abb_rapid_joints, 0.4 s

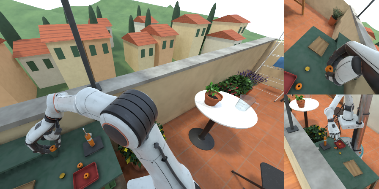R joints -49 24 91 26 57 -93, 383 559 988, 0 1 -100, -23 97 1, 21, tips 22 46 177, 34 89 179, 9 87 178, -14 60 80, -31 59 72. Torso joints 487. Base. Camera 25 142 1565, 77 -16 -62, -20 -98 0
MoveAbsJ [-48.9,23.9,90.7,26.0,57.1,-93.0], vmax, fine, tool0;
g_MoveTo 20.7;
Set_thumb [21.6,46.0,176.7];
Set_index [33.8,88.6,178.7];
Set_middle [9.1,87.4,177.7];
Set_ring [-14.5,60.0,79.6];
Set_little [-31.3,59.0,71.9];
Set_torso [486.8];
Set_base [0.0,0.0,0.0];

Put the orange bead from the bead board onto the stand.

MoveAbsJ [-39.3,19.7,92.1,21.6,66.7,-100.6], vmax, fine, tool0;
g_MoveTo 5.9;
Set_thumb [23.0,58.7,173.5];
Set_index [32.9,80.7,176.2];
Set_middle [9.0,82.7,176.1];
Set_ring [-14.8,60.3,79.4];
Set_little [-30.7,59.0,71.7];
Set_base [0.0,-0.1,0.0];
